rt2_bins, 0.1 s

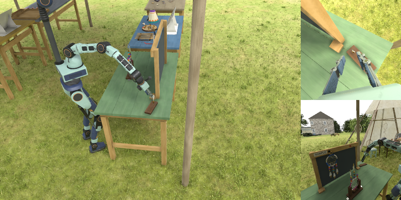R 473 -563 126, 42 5 -90, 10 -99 -1, 46. Base. Camera -333 -1994 1360, 39 68 -62, 85 -52 -5

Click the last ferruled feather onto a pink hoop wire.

0 137 128 121 128 128 128 169 128 128 128
